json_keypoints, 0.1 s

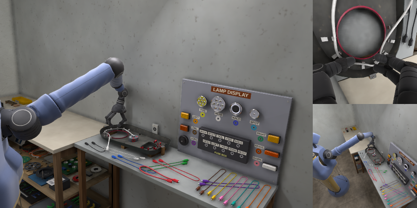R 728 -694 74, -11 24 -96, -44 86 26, 47, tips 0 -37 163, 15 33 161, -15 33 161. Base. Camera -1273 -596 832, 94 -19 -28, -19 -98 4
{"arm": {"points": [741.7, -722.4, 189.3, 742.9, -722.6, 64.7, 713.2, -665.0, 82.5], "thumb": [0.0, -36.8, 163.0], "index": [15.2, 32.6, 161.0], "middle": [-15.2, 33.2, 161.0]}, "base": [0.0, 0.0, 0.000]}

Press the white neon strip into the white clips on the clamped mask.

{"arm": {"points": [732.6, -722.7, 196.7, 729.9, -718.2, 72.4, 704.4, -661.0, 92.4], "thumb": [0.0, -45.4, 172.8], "index": [15.2, 21.6, 159.7], "middle": [-15.2, 21.6, 159.8]}, "base": [-0.1, 0.0, 0.000]}
